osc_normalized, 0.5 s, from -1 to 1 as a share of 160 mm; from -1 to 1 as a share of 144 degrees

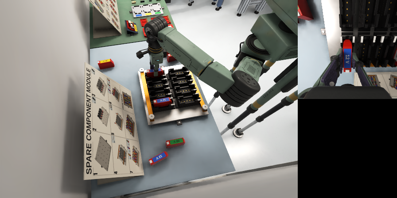R 686 -59 955, 0 1 -100, 1 100 1, 21. Base. Camera 805 451 1596, -8 -48 -87, -98 19 -2

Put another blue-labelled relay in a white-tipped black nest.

[-0.004, 0.000, -0.040, 0.000, 0.000, 0.000, 0.48, 0.000, 0.000, 0.000]
